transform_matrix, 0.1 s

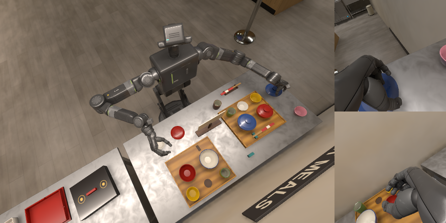R 462 -310 329, 58 65 -50, 74 -67 -1, 22, tips 15 29 124, 21 65 125, 4 65 125, -13 66 121, -28 68 110. L 461 681 61, 35 3 -94, 1 -100 -3, 37, tips 15 -11 125, 15 -82 125, 6 -44 74, -10 -40 66, -21 -39 60. Base. Camera 649 -326 1215, -40 12 -91, 48 87 -10
right matrix: 0.341 0.743 0.576 0.462 0.370 -0.669 0.645 -0.310 0.864 -0.007 -0.503 0.329; gripper: 0.022; thumb: 0.015 0.029 0.124; index: 0.021 0.065 0.125; middle: 0.004 0.065 0.125; ring: -0.013 0.066 0.121; little: -0.028 0.068 0.110
left matrix: 0.938 0.012 0.345 0.461 0.002 -1.000 0.028 0.681 0.346 -0.026 -0.938 0.061; gripper: 0.037; thumb: 0.015 -0.011 0.125; index: 0.015 -0.082 0.125; middle: 0.006 -0.044 0.074; ring: -0.010 -0.040 0.066; little: -0.021 -0.039 0.060
base: 0.000 0.000 0.000

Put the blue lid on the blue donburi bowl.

right matrix: 0.340 0.744 0.576 0.463 0.370 -0.669 0.645 -0.310 0.864 -0.007 -0.503 0.330; middle: 0.004 0.066 0.125
left matrix: 0.938 0.012 0.346 0.434 0.002 -1.000 0.029 0.690 0.346 -0.026 -0.938 0.061; middle: 0.006 -0.043 0.074; ring: -0.009 -0.040 0.066
